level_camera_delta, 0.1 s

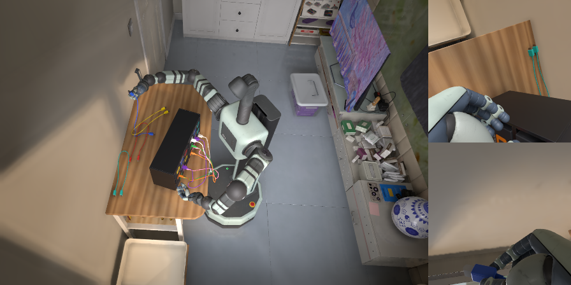R -375 1161 1058, 9 -65 -76, -68 52 -52, 3, tips 12 27 105, 13 49 106, 6 37 55, -8 36 48. L -105 1471 671, -54 -8 84, 45 -87 21, 24, tips 12 -21 104, 18 -58 106, 3 -57 105, -10 -58 102. Base. Camera 1658, 5 83 55, 100 -5 0

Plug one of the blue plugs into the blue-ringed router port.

R500497504499501501497t501510497i501490497m500500500r500500500 L500500500500500500499t500500500i500500500m500500500r500500500 B500500500
